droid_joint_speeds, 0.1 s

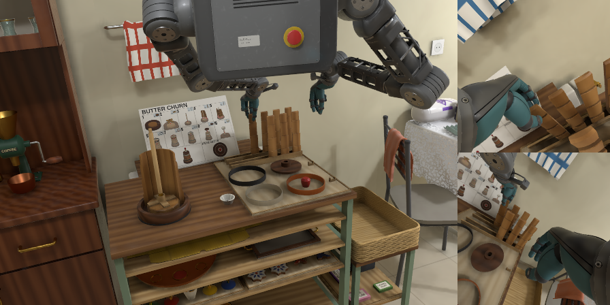R joints -5 42 -16 120 25 -64 23, 459 -260 273, 0 0 -100, 98 18 0, 24, tips 15 28 124, 24 66 125, 6 66 126, -10 41 66. L joints 49 -5 -66 43 2 -62 78, 661 -14 204, 7 3 -100, -95 -29 -8, 23, tips 15 -27 124, 24 -65 126, 6 -66 125, -10 -40 66. Torso joints 638. Base. Camera -1047 126 749, 92 -1 -38, -5 -100 -8

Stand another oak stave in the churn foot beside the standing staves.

[0.00, 0.00, 0.00, 0.00, 0.00, 0.00, 0.00, 0.75, 0.000, 0.000, 0.000, 0.000, 0.000, 0.000, 0.000, 0.000, 0.000, 0.000, 0.000, 0.000, 0.00, 0.00, 0.00, 0.00, 0.00, 0.00, 0.00, 0.83, -0.001, -0.049, 0.000, 0.000, 0.059, 0.000, -0.001, 0.047, -0.001, 0.000, 0.000, 0.000, 0.000, 0.000, 0.000, 0.00]
